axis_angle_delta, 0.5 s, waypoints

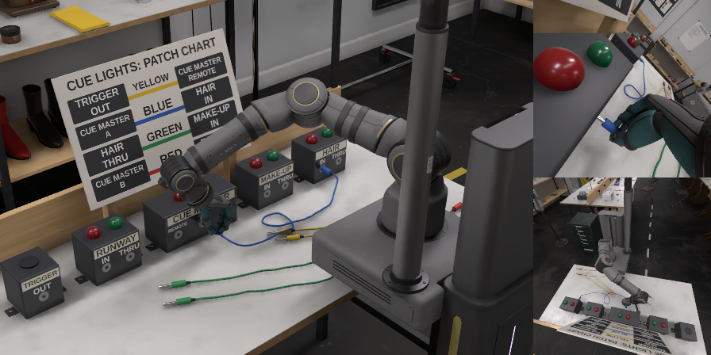R 424 249 47, 3 3 -100, -6 -100 -4, 7, tips 12 29 104, 17 50 105, 4 48 105. Base. Camera -844 1182 1120, 65 -56 -51, -65 -76 0

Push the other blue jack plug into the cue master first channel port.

position: 1.1 0.0 0.0; rotation: 0.28 -0.83 0.49 0.2; gripper: 0.0; thumb: 0.2 0.8 -0.3; index: 0.0 -0.5 -0.2; middle: 0.0 -0.2 -0.2
base: 0.0 0.0 0.0
